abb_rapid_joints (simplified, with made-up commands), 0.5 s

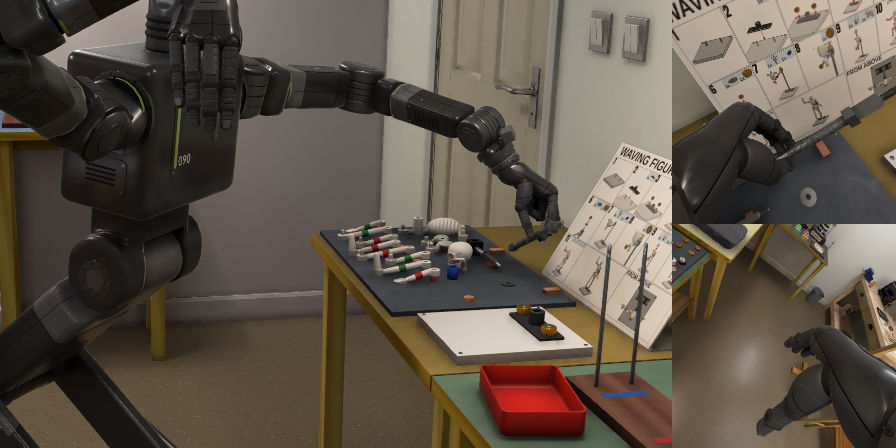R joints 157 67 -114 101 -102 115 -103, 407 -456 430, 0 0 -100, 50 -86 0, 96, tips 15 -12 123, 21 106 124, 4 106 125, -13 107 122, -28 104 102. L joints 80 75 -84 93 63 -48 70, 557 443 99, 15 -31 -94, -83 -55 5, 6, tips 14 -36 124, 24 -56 126, 6 -57 125, -10 -43 56, -22 -42 51. Torso joints 229. Base. Camera 1025 -1500 617, -40 88 -25, 91 42 3
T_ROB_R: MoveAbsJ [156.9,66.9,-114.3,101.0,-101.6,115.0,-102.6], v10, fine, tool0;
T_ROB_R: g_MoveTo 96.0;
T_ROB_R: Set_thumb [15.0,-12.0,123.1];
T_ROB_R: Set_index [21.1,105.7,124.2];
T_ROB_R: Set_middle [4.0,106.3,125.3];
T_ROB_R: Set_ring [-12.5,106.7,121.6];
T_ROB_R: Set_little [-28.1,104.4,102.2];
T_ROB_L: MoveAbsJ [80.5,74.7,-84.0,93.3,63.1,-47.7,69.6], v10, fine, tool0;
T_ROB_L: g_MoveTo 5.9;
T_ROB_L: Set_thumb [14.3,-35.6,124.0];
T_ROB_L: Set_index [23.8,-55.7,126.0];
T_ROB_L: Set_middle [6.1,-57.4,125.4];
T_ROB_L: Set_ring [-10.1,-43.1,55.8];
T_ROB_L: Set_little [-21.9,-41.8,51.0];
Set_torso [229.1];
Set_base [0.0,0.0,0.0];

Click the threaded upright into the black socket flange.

T_ROB_R: MoveAbsJ [156.9,67.0,-114.4,101.0,-101.6,115.0,-102.6], v10, fine, tool0;
T_ROB_L: MoveAbsJ [78.1,74.4,-80.4,93.5,84.5,-26.6,65.0], v300, fine, tool0;
T_ROB_L: g_MoveTo 0.0;
T_ROB_L: Set_thumb [19.0,-63.3,111.3];
T_ROB_L: Set_index [20.4,-39.4,119.2];
T_ROB_L: Set_middle [5.4,-44.6,118.5];
T_ROB_L: Set_ring [-10.3,-43.4,55.5];
T_ROB_L: Set_little [-21.2,-40.9,51.8];
Set_base [-0.2,0.1,0.0];
